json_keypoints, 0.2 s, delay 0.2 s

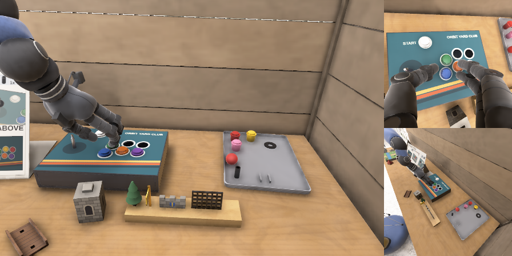R 427 -689 109, 17 -51 -84, -82 -54 16, 41, tips 0 -33 176, 15 31 178, -15 30 178. Base. Camera -149 -472 443, 65 -60 -47, -67 -75 3
{"arm": {"points": [407.0, -627.7, 210.3, 452.5, -672.5, 104.2, 402.3, -705.7, 114.3], "thumb": [0.0, -33.0, 176.3], "index": [15.2, 30.6, 177.7], "middle": [-15.2, 30.4, 177.8]}, "base": [0.0, 0.0, 0.000]}

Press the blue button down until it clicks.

{"arm": {"points": [426.8, -623.0, 216.1, 474.2, -673.2, 113.4, 417.9, -695.1, 116.0], "index": [15.2, 30.8, 177.6], "middle": [-15.2, 30.5, 177.7]}}
